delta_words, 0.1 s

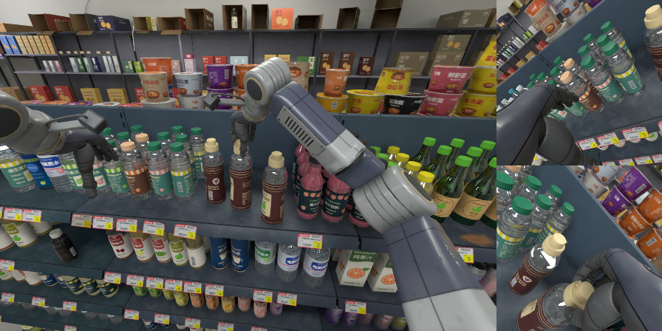R -23 236 536, -4 99 13, -32 -14 94, 34, tips 15 21 124, 22 70 126, 4 72 126, -12 64 122, -28 66 109. L -324 235 394, -3 98 20, 15 21 -97, 96, tips 15 12 123, 21 -106 124, 4 -106 125, -13 -107 122, -28 -104 102. Camera 459, 0 48 88, 100 0 0

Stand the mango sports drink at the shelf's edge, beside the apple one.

R left 2 up 1 near 22 tipaway 0 close 15t501525493i499487497m500491497r500501500l500500500 L near 1
